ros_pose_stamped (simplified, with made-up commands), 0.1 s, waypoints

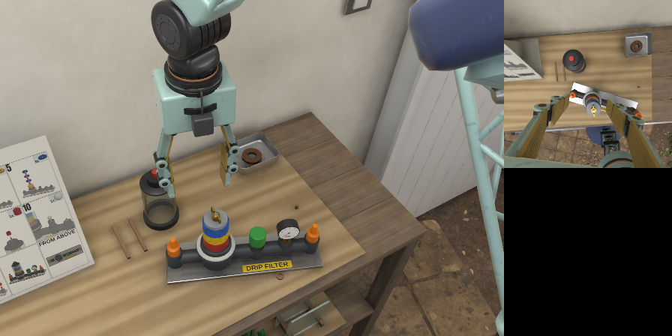R 616 169 1088, 0 0 -100, -22 -98 0, 95. Base. Camera 42 434 1805, 56 -38 -73, -51 -86 5
pose: {position: {x: 0.6156, y: 0.1689, z: 1.0878}, orientation: {x: -0.994, y: 0.108, z: 0.000, w: 0.000}}
gripper: {position: 0.0953}
base: {forward: 0.0000, left: 0.0000, turn_left: 0.000}

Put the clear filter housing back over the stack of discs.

pose: {position: {x: 0.6801, y: 0.1899, z: 1.0850}, orientation: {x: -0.995, y: 0.101, z: -0.001, w: 0.000}}
base: {forward: -0.0002, left: -0.0004, turn_left: 0.000}
